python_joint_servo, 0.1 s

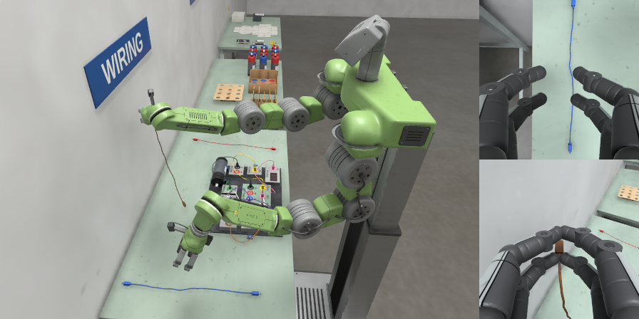R joints -24 80 4 23 -29 -112 -162, 780 -138 1294, 45 -80 -40, -87 -49 0, 0, tips 18 -1 145, 18 7 146, -18 7 146, -18 -8 147. L joints 20 -15 82 53 49 -120 113, 569 336 1042, 41 0 -91, 0 -100 0, 30, tips 18 23 147, 18 -23 147, -18 -23 147, -18 23 146. Torso joints 762. Base. Camera 335 996 1925, 7 -80 -59, -100 -9 0
right.servo_j([-0.417, 1.400, 0.077, 0.402, -0.507, -1.961, -2.822])
right.gripper.move(0.000)
right.move_thumb(0.018, -0.001, 0.145)
right.move_index(0.018, 0.007, 0.146)
right.move_middle(-0.018, 0.007, 0.146)
right.move_ring(-0.018, -0.008, 0.147)
left.servo_j([0.343, -0.263, 1.426, 0.929, 0.847, -2.087, 1.978])
left.gripper.move(0.030)
left.move_thumb(0.018, 0.023, 0.147)
left.move_index(0.018, -0.023, 0.147)
left.move_middle(-0.018, -0.023, 0.147)
left.move_ring(-0.018, 0.023, 0.146)
torso.move(0.762)
base.move(0.000, 0.000, 0.000)

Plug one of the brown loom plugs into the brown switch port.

right.servo_j([-0.440, 1.132, 0.259, 0.574, -0.461, -2.007, -2.882])
right.move_thumb(0.018, 0.034, 0.114)
right.move_index(0.018, -0.044, 0.097)
right.move_middle(-0.018, -0.043, 0.097)
right.move_ring(-0.018, 0.043, 0.097)
left.servo_j([0.343, -0.265, 1.427, 0.930, 0.847, -2.088, 1.978])
